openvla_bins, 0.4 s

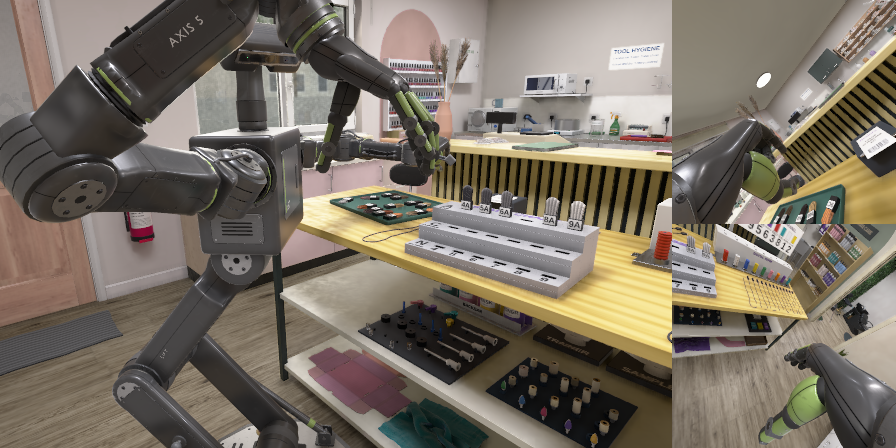R 43 -71 487, 2 96 28, 99 1 -10, 96, tips 15 -12 123, 21 106 124, 4 106 125, -13 107 122, -28 104 102. L 353 -206 1379, 38 42 83, -45 86 -23, 24, tips 15 -19 125, 15 -74 125, 7 -44 74, -10 -40 66, -21 -39 60. Base. Camera 421, -2 -96 -28

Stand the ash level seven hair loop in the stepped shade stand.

128 128 128 128 128 128 255 128 128 128 128 128 128 128 128 128 128 128 128 128 128 128 88 125 192 96 95 91 66 128 128 128 128 128 128 128 128 128 128 128 128 128 128 128 128 128 128
